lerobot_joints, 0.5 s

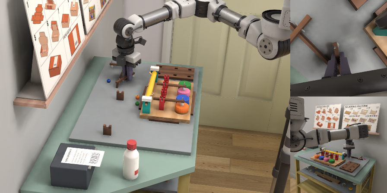R joints 35 98 -99 89 -84 89 -18, 787 57 35, -5 -13 -99, -95 32 0, 9. Torso joints 616. Base. Camera 226 1707 953, 24 -83 -50, -95 -31 4
{"j1.pos": 35.0, "j2.pos": 98.3, "j3.pos": -98.7, "j4.pos": 88.8, "j5.pos": -83.8, "j6.pos": 89.3, "j7.pos": -18.4, "grip.pos": 8, "t1.pos": 615.8, "forward.pos": 0.0, "left.pos": 0.0, "turn_left.pos": 0.0}

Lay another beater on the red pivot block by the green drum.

{"j1.pos": 38.3, "j2.pos": 104.9, "j3.pos": -91.9, "j4.pos": 91.6, "j5.pos": -75.6, "j6.pos": 93.9, "j7.pos": -4.6, "grip.pos": 5, "t1.pos": 615.8, "forward.pos": 0.0, "left.pos": 0.0, "turn_left.pos": 0.0}
